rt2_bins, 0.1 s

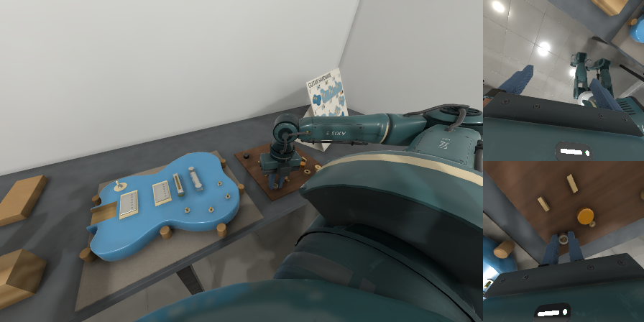R 288 -401 17, 0 0 -100, -55 -84 0, 18. L 279 369 339, 0 0 -100, 0 -100 0, 110. Base. Head -43 39. Camera 92 -59 424, 56 -53 -63, -69 -73 0

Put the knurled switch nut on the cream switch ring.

0 129 129 141 128 128 130 254 128 128 128 128 128 128 0 128 128 128 128 128
